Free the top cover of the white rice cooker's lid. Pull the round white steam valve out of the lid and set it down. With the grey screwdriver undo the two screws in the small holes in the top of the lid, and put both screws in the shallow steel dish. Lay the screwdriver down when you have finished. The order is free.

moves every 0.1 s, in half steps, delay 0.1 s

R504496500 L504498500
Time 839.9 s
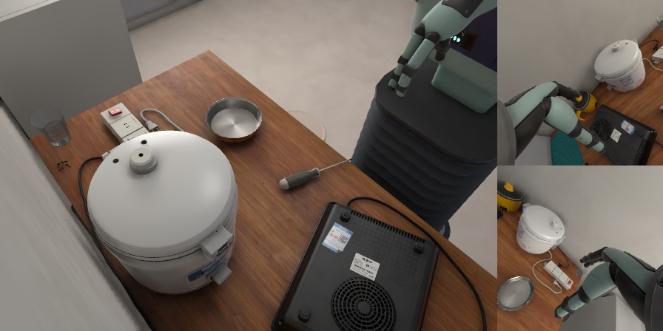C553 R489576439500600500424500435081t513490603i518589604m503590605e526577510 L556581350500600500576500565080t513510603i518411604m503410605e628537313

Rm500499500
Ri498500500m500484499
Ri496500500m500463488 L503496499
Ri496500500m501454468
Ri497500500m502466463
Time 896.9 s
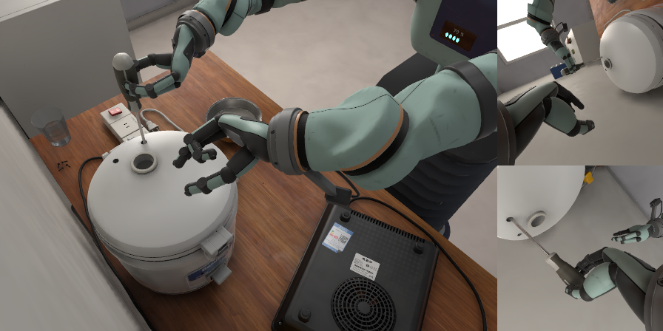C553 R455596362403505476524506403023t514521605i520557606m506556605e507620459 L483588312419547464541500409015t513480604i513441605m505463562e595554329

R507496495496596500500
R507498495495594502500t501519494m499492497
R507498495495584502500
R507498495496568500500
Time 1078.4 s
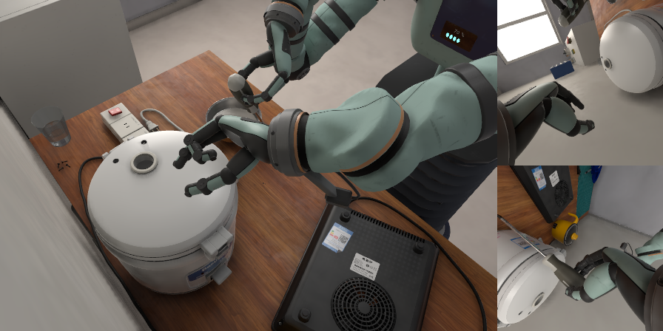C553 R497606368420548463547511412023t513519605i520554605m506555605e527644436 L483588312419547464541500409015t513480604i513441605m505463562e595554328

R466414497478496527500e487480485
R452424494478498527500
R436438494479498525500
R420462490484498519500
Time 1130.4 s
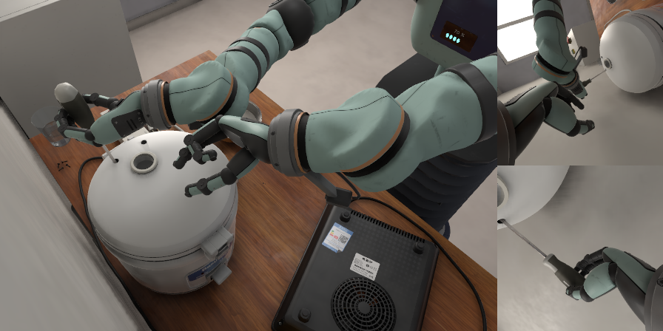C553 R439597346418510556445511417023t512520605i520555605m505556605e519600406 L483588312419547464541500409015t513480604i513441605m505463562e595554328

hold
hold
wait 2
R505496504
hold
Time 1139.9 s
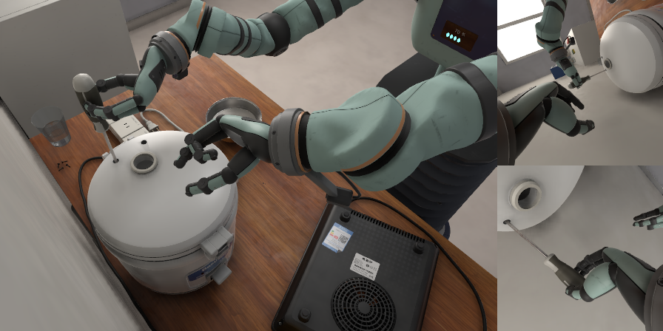C553 R444597351404508475525502403023t513520605i519556606m505556605e512626438 L483588312419547464541500409015t513480604i513441605m505463562e595554328

R499502506500460500500
R498502508501462498500
R496502509503464499500
R497502507502462501500
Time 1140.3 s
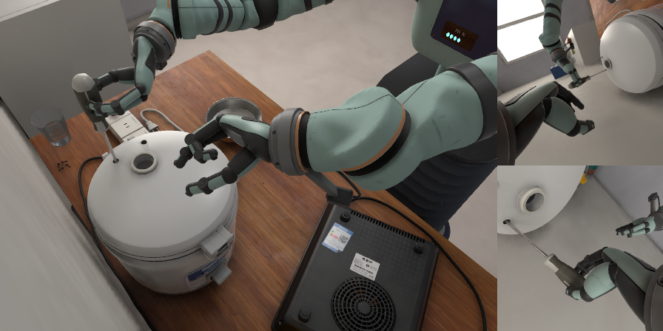C553 R444597352414509449551502414023t513520605i519556606m505556605e506617450 L483588312419547464541500409015t513480604i513441605m505463562e595554328

R498500504500460500500
R499500502500462500500
R498500504500462500500
R501500503500468500500
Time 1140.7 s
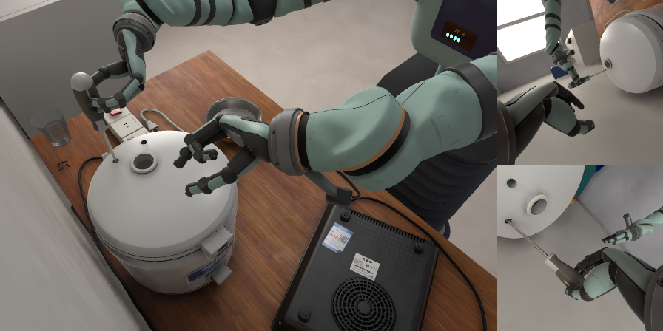C553 R443597352431509428573502431023t513520605i519556606m505556605e505614446 L483588312419547464541500409015t513480604i513441605m505463562e595554328

hold
hold
hold
R504494502
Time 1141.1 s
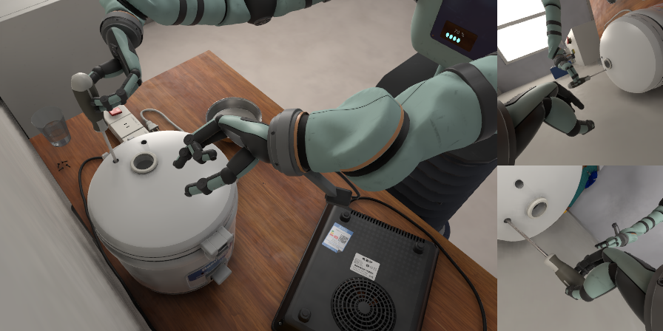C553 R443597352442508419581502442023t513520605i519556606m505556605e505611442 L483588312419547464541500409015t513480604i513441605m505463562e595554328

R503488499501502498500
R503488495503522499500
R504492491505546498500
R507494490504554497500
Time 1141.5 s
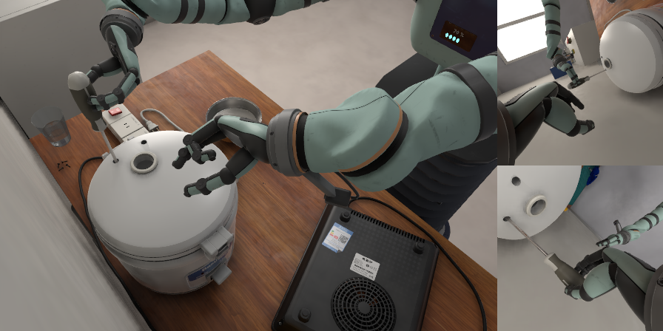C553 R442596352436510424577503436023t514519605i520556606m505555605e505611444 L482588312419547464541500409015t513480604i513441605m505463562e595554328

R510496489503554499500
R511496487503554499500t501518495i499491497m499494498
R506496483504558500500
R501494480504568502500
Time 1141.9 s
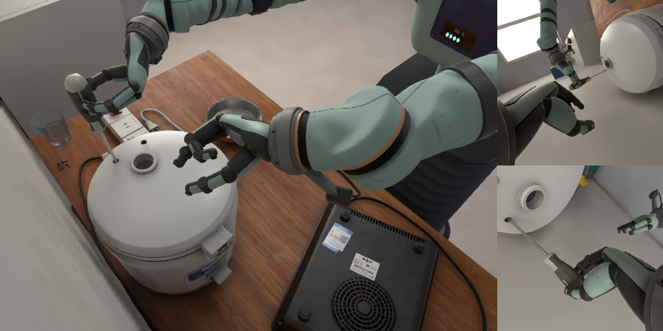C553 R442596351411513456545504411023t514519605i520555606m505555605e504610450 L483588312419547464541500409015t513480604i513441605m505463562e595554328

R496494480503580504500
R496494480503590504500
R498494481504592502500
R500496482505580503500
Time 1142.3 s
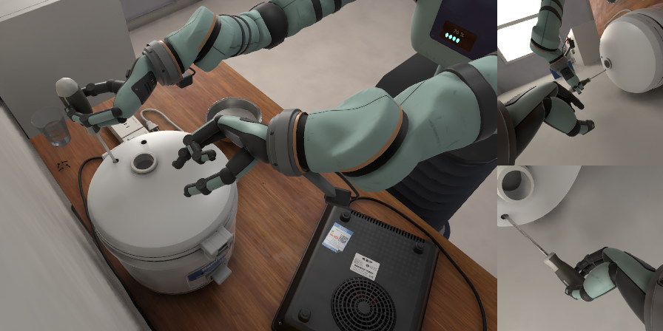C553 R439596348402513512489508401023t513520605i520556605m505555605e512617425 L482588312419547464541500409015t513480604i513441605m505463562e595554328

R502496486507562503500
R505494494504534502500
R507496499
R505504503500502500500
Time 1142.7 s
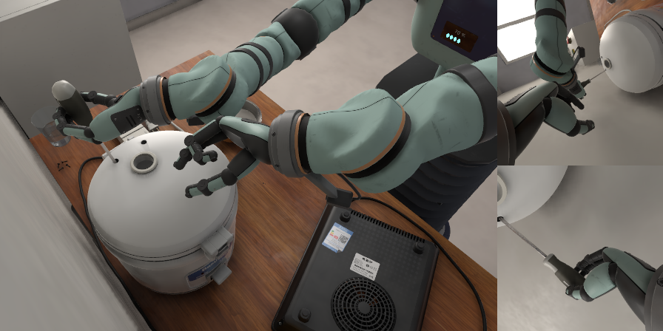C553 R439596346417511554447511416023t512520605i520555605m505556605e522604404 L483588312419547464541500409015t513480604i513441605m505463562e595554328

R503506504
hold
hold
hold
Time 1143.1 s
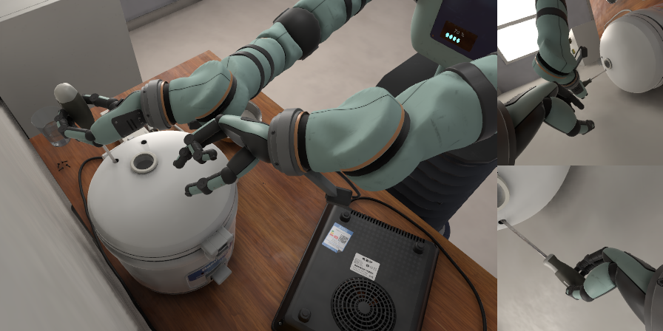C553 R439597346417511555446511417023t512520605i520555605m505556605e523604404 L483588312419547464541500409015t513480604i513441605m505463562e595554328

R505498504499500502500
R507498508
R508498511496490503500
R510500511495476502500
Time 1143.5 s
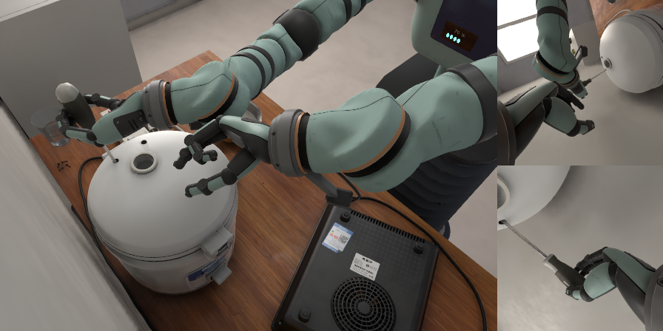C553 R440597347417510555446511417023t512520605i520555605m505556605e522605404 L483588312419547464541500409015t513480604i513441605m505463562e595554328

R509502513496468500500
R508500515496466500500
R508502515496466503500
R507502512496466503500t505518495m500492497
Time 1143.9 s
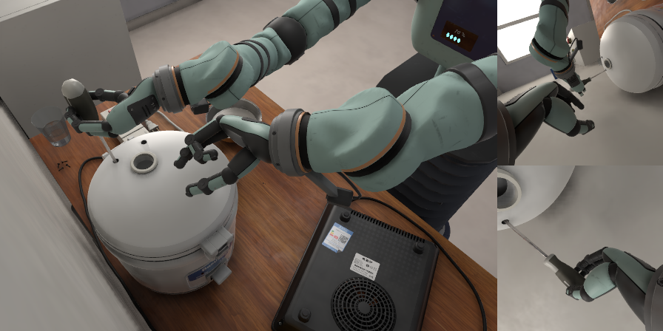C553 R441597348407511536465507407023t512520605i520556605m505556605e518616415 L483588312419547464541500409015t513480604i513441605m505463562e595554328

R507502512496466503500
R507502512497466501500
R507502512497464501500
R505502513496464503500
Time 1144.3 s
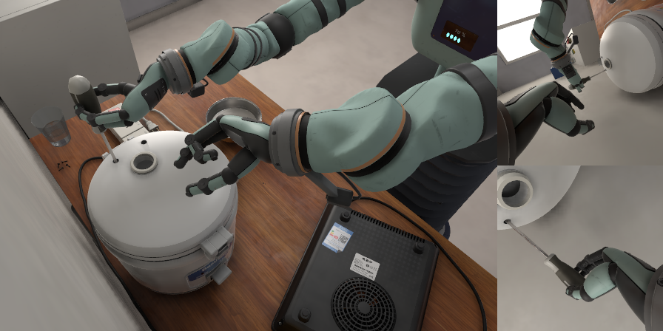C553 R443597350401510511490504401023t512520605i520556605m505556605e513622428 L483588312419547464541500409015t513480604i513441605m505463562e595554328

R504502511497464501500
R503502508500466500500
R501502507500464500500
R499502506501464498500
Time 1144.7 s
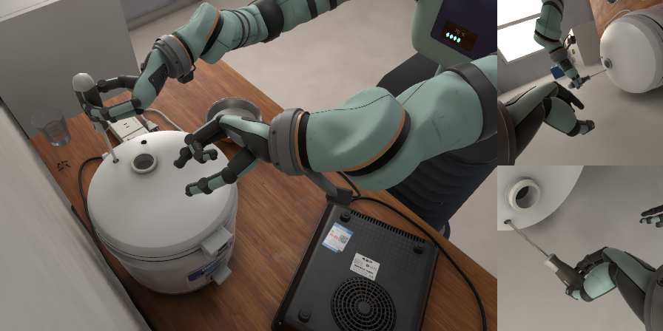C553 R444597351402508485516502401023t513520605i520556605m505556605e509620442 L483588312419547464541500409015t513480604i513441605m505463562e595554328

R499502506501464498500
R500502504501464498500
R497502505501476498500
R497502505500490500500
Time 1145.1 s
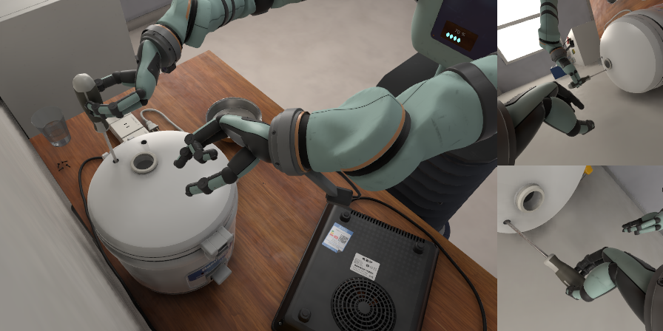C553 R444597351409508459541502409023t512520605i520556605m505556605e504609453 L483588312419547464541500409015t513480604i513441605m505463562e595554328

hold
R504502500501498498500
hold
hold
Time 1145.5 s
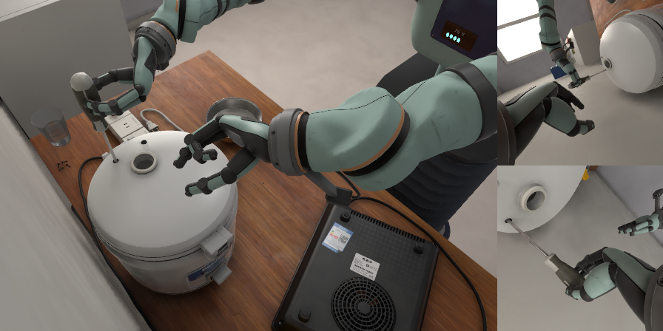C553 R443597352411508455545502411023t513520605i520556605m505556605e503606456 L483588312419547464541500409015t513480604i513441605m505463562e595554328

R503494499
R504490497501502498500
R504490491503520499500
R502492486505542498500
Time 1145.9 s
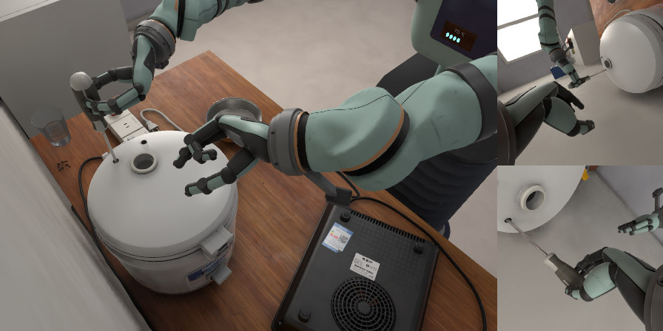C553 R443596352411509456544502410023t514520605i520556605m505556605e503606455 L483588312419547464541500409015t513480604i513441605m505463562e595554328

R498492481506562496500
R495492478505578498500
R495496478504586500500
R495496478504584500500
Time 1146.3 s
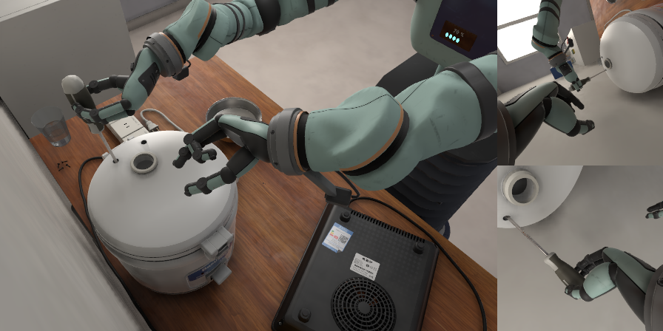C553 R441596349401513498503507400023t514520605i520556605m505555605e508615435 L483588312419547464541500409015t513480604i513441605m505463562e595554328

R496496480505574503500
R499496484505560503500
R504494491504536502500
hold
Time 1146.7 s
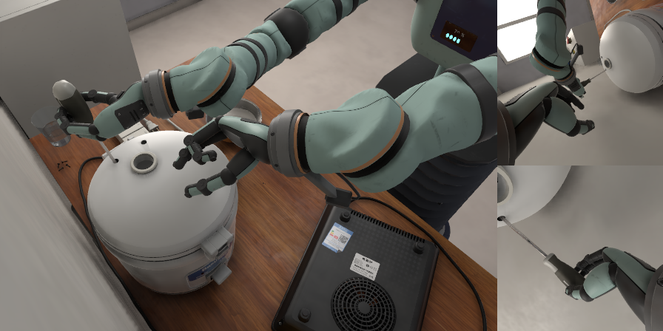C553 R439596347415511551450510414023t513520605i520556605m505556605e520606407 L483588312419547464541500409015t513480604i513441605m505463562e595554328

R504500502
R501506503500500500500
hold
R504500502
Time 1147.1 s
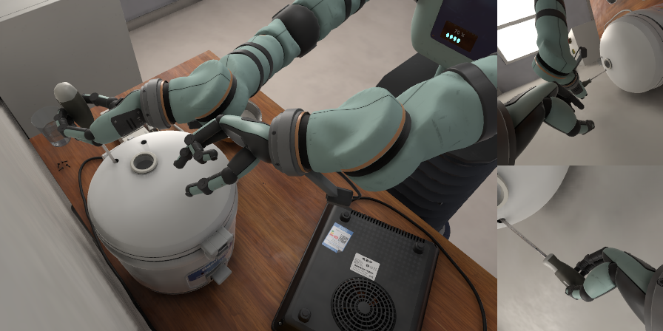C553 R439597346417510556445511417023t513520605i520556605m505556605e522603404 L483588312419547464541500409015t513480604i513441605m505463562e595554328

hold
hold
hold
R505500504497500501500
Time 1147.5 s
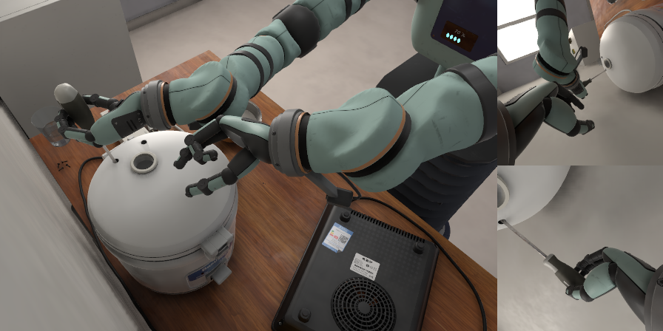C553 R439597346417510556446511417023t512520605i520556605m505556605e522603404 L483588312419547464541500409015t513480604i513441605m505463562e595554328

R507500508496498503500
R510498511496486503500
R509500513496472500500
R508500515496466500500
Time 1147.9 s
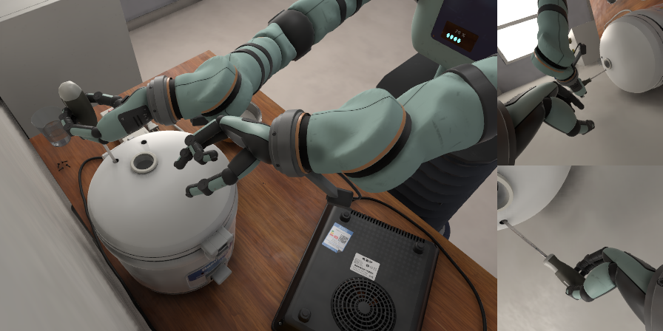C553 R440597347413511549452509413023t512520605i520556605m505556605e520608408 L483588312419547464541500409015t513480604i513441605m505463562e595554328

R508500515495466502500
R509502513496466503500
R507502512496466503500
R507502512496466503500
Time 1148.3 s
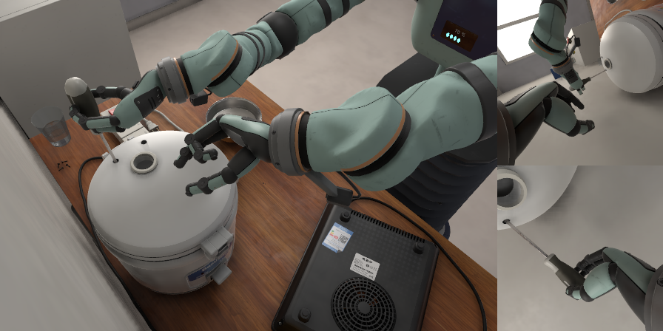C553 R442597349404511524476505403023t512520605i520556605m505556605e515617421 L483588312419547464541500409015t513480604i513441605m505463562e595554328

R507502512496466503500
R507502512497464501500
R505502513497464501500
R504502511497464501500
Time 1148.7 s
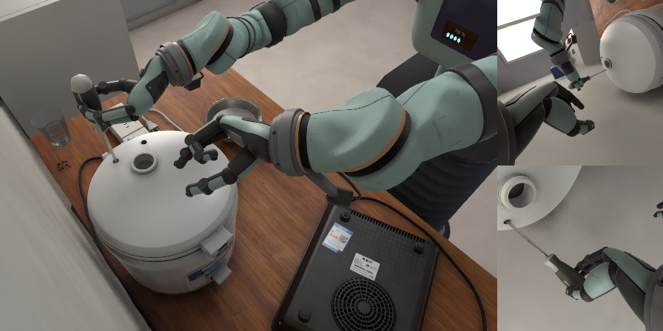C553 R443597351400509499502503400023t512520605i520556605m505556605e510620434 L483588312419547464541500409015t513480604i513441605m505463562e595554328

R503502508500464500500
R499502506500466500500
R499502506500464500500
R500500504501464498500
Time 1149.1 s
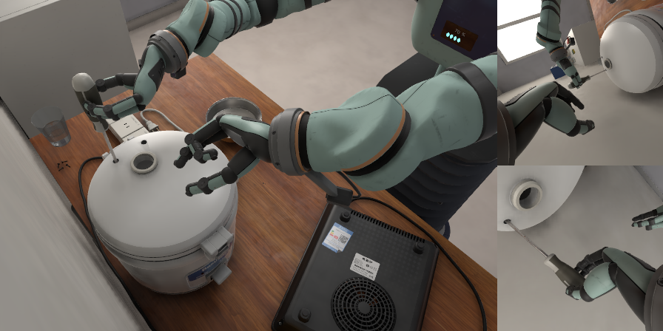C553 R444597351404508473527502404023t512520605i520556605m505556605e506616447 L483588312419547464541500409015t513480604i513441605m505463562e595554328

R499500506501466498500
R499500506
R500500504500494500500
hold
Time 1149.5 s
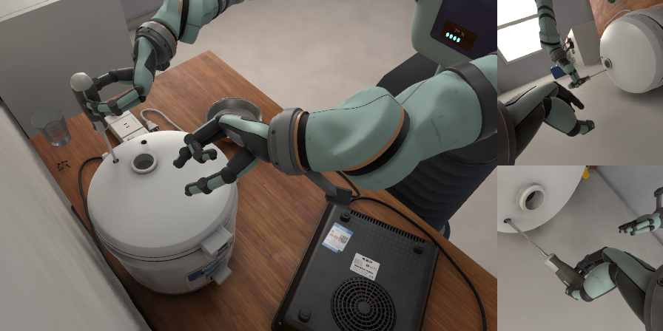C553 R443596352410508456544502410023t513520605i520556605m505556605e502604456 L483588312419547464541500409015t513480604i513441605m505463562e595554328

hold
hold
hold
Re501508494
Re506534483
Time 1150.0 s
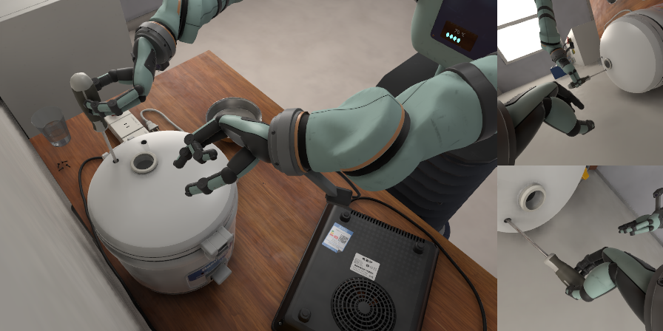C553 R443596352411508456544502410023t513520605i520556605m505556605e502604456 L483588312419547464541500409015t513480604i513441605m505463562e595554328

Re514556471
Re518564462
R504500500e524566454
Re529562445
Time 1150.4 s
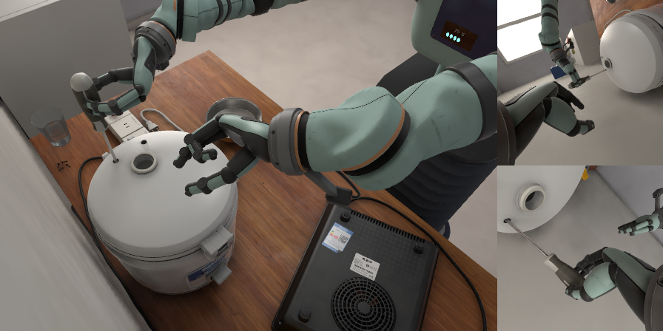C553 R443596352411508456545502411023t513520605i520556605m505556605e505614452 L483588312419547464541500409015t513480604i513441605m505463562e595554328

Re534556439
Re538550432
Re540542426
R503500499500500500500e531526441
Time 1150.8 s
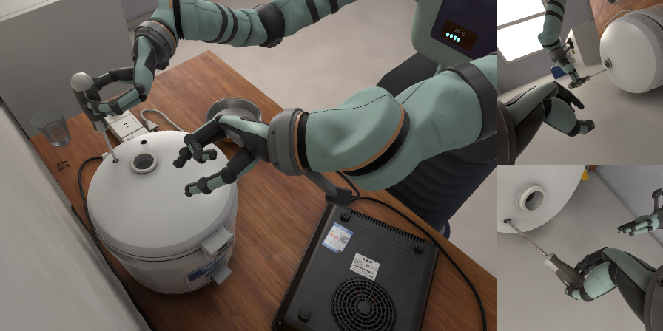C553 R443596352411508455545502411023t513520605i520556605m505556605e512626439 L483588312419547464541500409015t513480604i513441605m505463562e595554328

Re514510471
Rt503518495
hold
R504500502
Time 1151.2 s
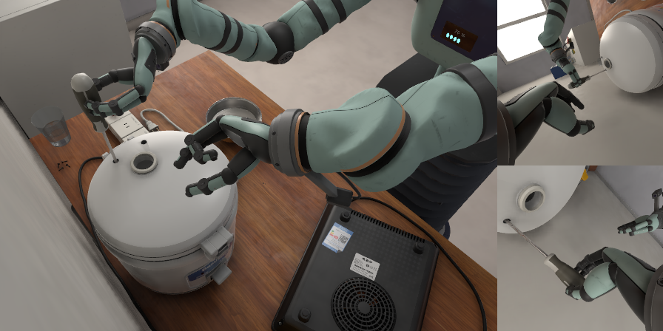C553 R443597351411508455545502411023t513520605i520556605m505556605e516630432 L483588312419547464541500409015t513480604i513441605m505463562e595554328

hold
hold
R502500501500498500500
R501500503500486500500
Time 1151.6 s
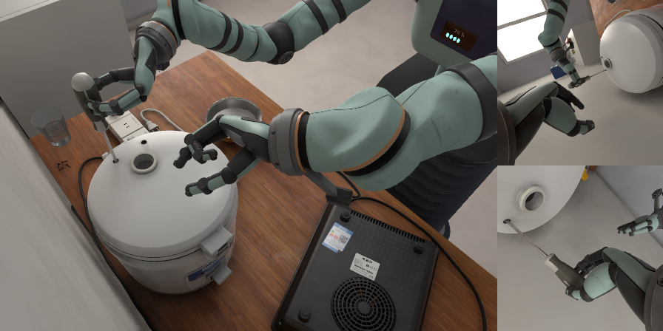C553 R443597352411508455545502411023t513520605i520556605m505556605e516630432 L483588312419547464541500409015t513480604i513441605m505463562e595554328

R500500504502474501500
R497500505502468501500
R497500505501466498500
R499498506501466498500
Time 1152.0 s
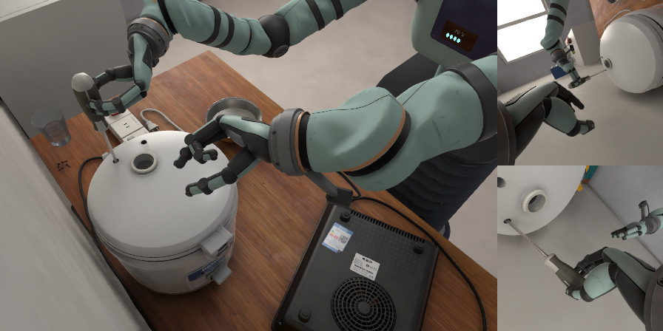C553 R443597352419508442558502419023t512520605i520556605m505556605e513626435 L483588312419547464541500409015t513480604i513441605m505463562e595554328

R500500504500468500500
R498500504500468500500
R498498504502470501500
R501498503502480501500
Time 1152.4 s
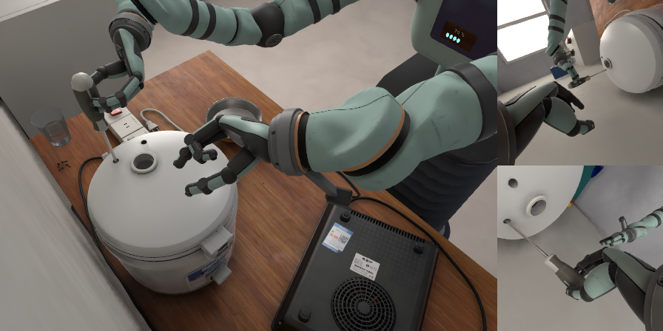C553 R443597352436509424576502435023t512520605i520556605m505556605e510619434 L483588312419547464541500409015t513480604i513441605m505463562e595554328

R504498502500492500500
hold
R504498500
hold
hold
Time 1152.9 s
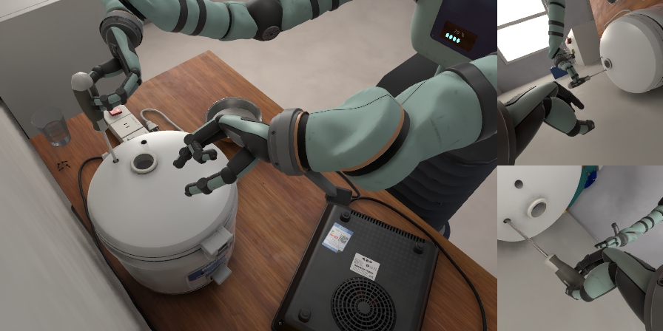C553 R443596352442508419582502442023t513520605i520556605m505556605e508615433 L483588312419547464541500409015t513480604i513441605m505463562e595554328

R504492500
R503486499502504501500
R503486495503524499500
R506492492504546497500
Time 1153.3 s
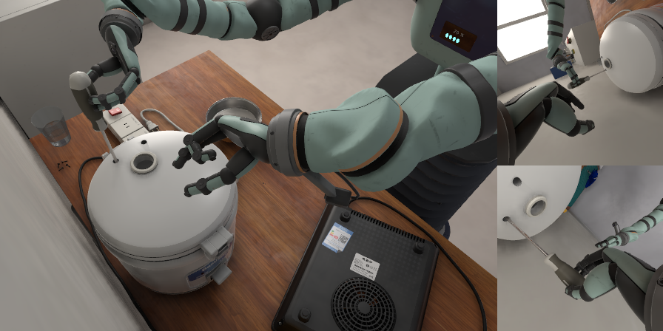C553 R442595352439510421579502439023t514520605i520556605m505555605e508615433 L482588312419547464541500409015t513480604i513441605m505463562e595554328

R508496488506568496500e522550506
R506496483508582497500e520534487
R504494478504584502500e529522450
R502494477503584504500e547514407
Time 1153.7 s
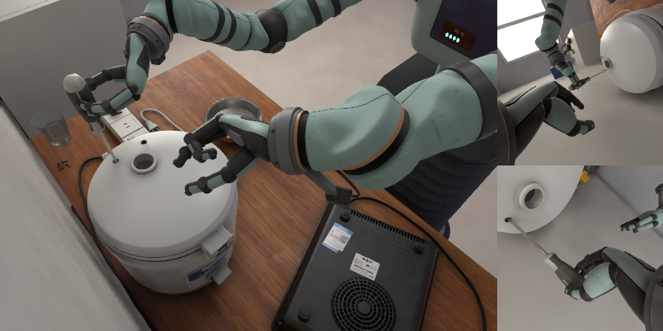C553 R441596350408515464537506407023t514520605i520556605m505555605e512624435 L483588312419547464541500409015t513480604i513441605m505463562e595554328

R498494477504590502500e558492379
R495496478505594503500t501518495i499491498m500493497e555458378
R499496479507586503500e536422398
R502494483507574503500e526392415
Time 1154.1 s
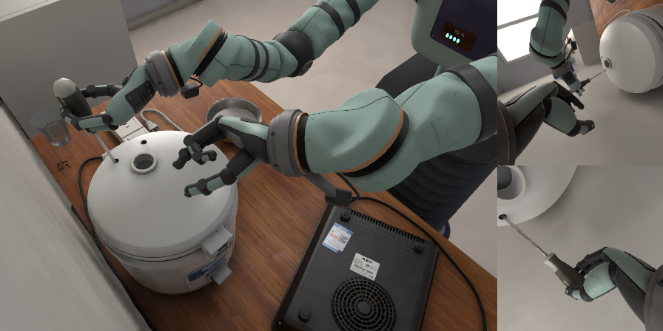C553 R439596347405513529472509404023t513520605i520556606m505556605e522622412 L483588312419547464541500409015t513480604i513441605m505463562e595554328

R502494492505548503500
R504494500502520501500
R503500504
R503506504
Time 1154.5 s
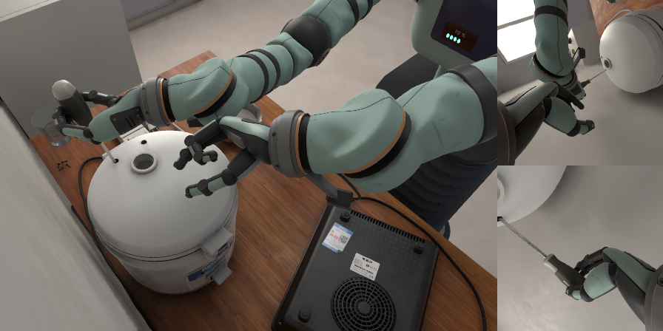C553 R439595346418511556445511417023t512520605i520556606m505556605e526606400 L483588312419547464541500409015t513480604i513441605m505463562e595554328

R503506504
hold
hold
hold
R505498504
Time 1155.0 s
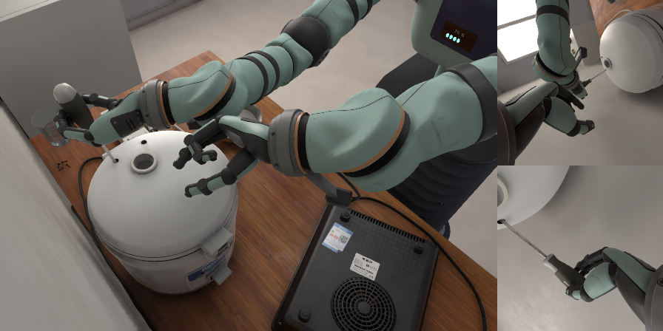C553 R439597346417511555446511417023t512520605i520556606m505556605e527606400 L483588312419547464541500409015t513480604i513441605m505463562e595554328

R508500506499500502500
R511500510496488503500
R510502511495474502500
R508502515496466500500
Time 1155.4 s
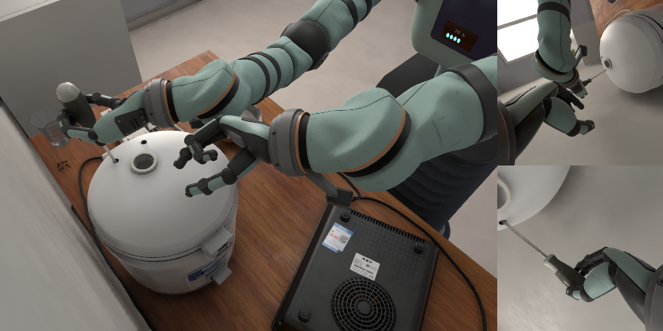C553 R440597347415511552449510415023t512520605i520556606m505556605e526611402 L483588312419547464541500409015t513480604i513441605m505463562e595554328

R508500515497464501500t504518495
R508502515496464503500
R506502514496464503500
R507502512496462503500
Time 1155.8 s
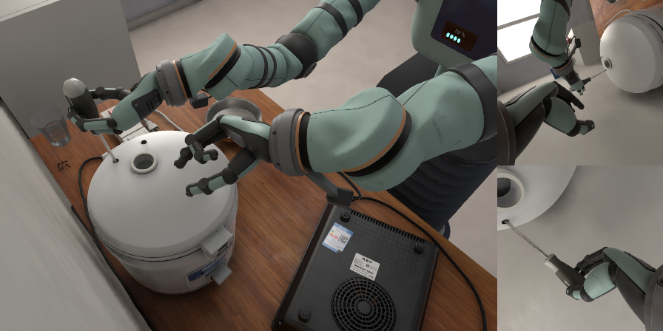C553 R442597349405511528473506404023t512520604i520556606m505556605e524623412 L483588312419547464541500409015t513480604i513441605m505463562e595554328

R507502512496462503500
R506504514497464501500
R506502514497464501500
R503502512499462502500
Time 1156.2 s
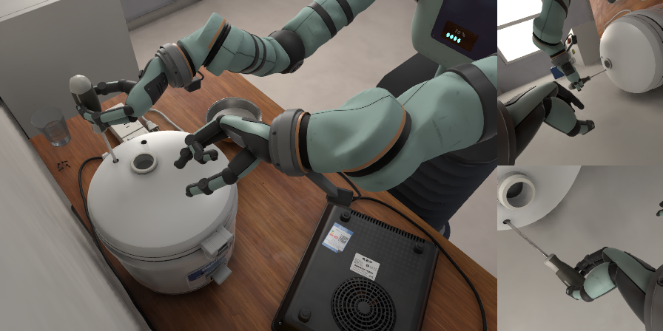C553 R443597350400510500500503400023t512520604i520556606m505556605e519629424 L483588312419547464541500409015t513480604i513441605m505463562e595554328

R500502509500462500500
R498502508500462500500
R499502506500460500500
R499502506501462498500
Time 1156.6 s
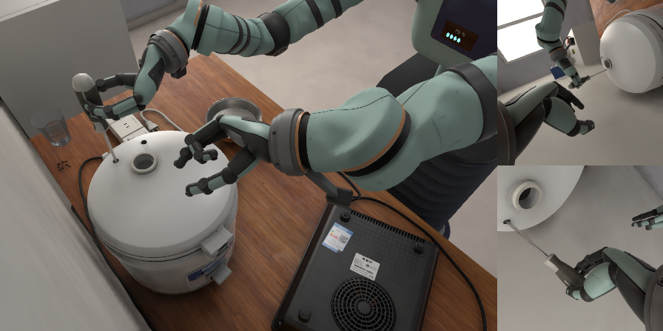C553 R444597351404508473527502404023t512520604i520556606m505556605e512626438 L483588312419547464541500409015t513480604i513441605m505463562e595554328

R498502508503462499500
R498502508503462499500t505518495i499490497
R497502507500462500500
R497502505500462500500
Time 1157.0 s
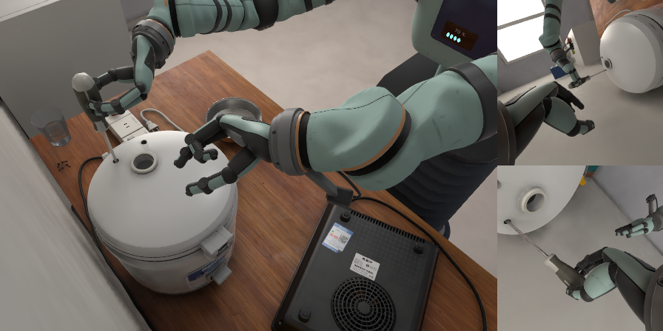C553 R443597352415509448552502415023t512520604i520556606m505556605e506617449 L483588312419547464541500409015t513480604i513441605m505463562e595554328

R498500504500462500500
R498500504500462500500
R498500504502462501500
R501500503502472501500
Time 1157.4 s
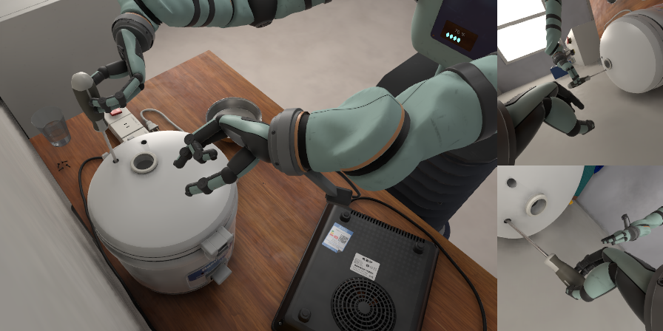C553 R443596352433508426574502433023t513520604i520556606m505556605e506614445 L483588312419547464541500409015t513480604i513441605m505463562e595554328

hold
hold
R503494499
R503488499501504498500
